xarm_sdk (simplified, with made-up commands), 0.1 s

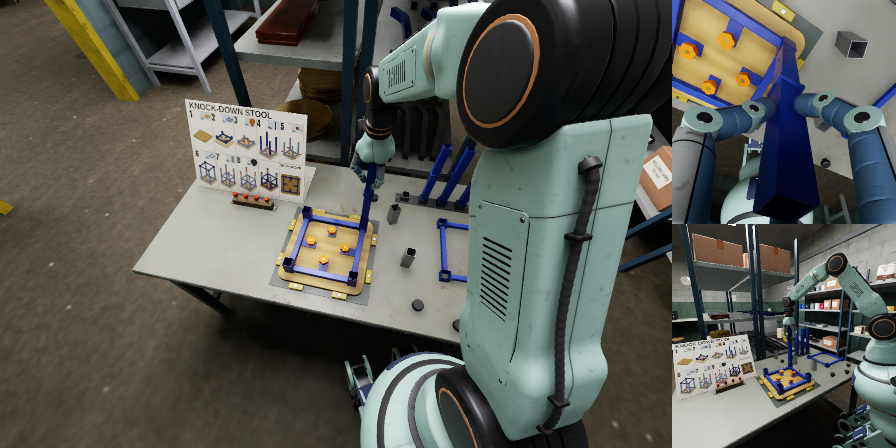R 493 0 271, -3 1 -100, -40 -91 0, 20, tips 0 -15 146, 16 9 147, -17 9 146. Base. Camera 42 195 783, 54 -12 -84, -21 -98 0
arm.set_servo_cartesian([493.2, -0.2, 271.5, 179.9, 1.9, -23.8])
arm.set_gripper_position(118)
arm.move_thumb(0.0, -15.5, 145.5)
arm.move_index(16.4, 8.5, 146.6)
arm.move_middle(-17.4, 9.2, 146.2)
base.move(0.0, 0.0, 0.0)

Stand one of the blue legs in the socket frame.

arm.set_servo_cartesian([493.2, -0.2, 267.0, 179.9, 1.9, -23.8])
arm.set_gripper_position(29)
arm.move_thumb(0.0, -5.1, 140.4)
arm.move_index(-1.6, 1.2, 137.5)
arm.move_middle(0.5, 1.8, 137.2)
base.move(-0.1, 0.1, 0.0)
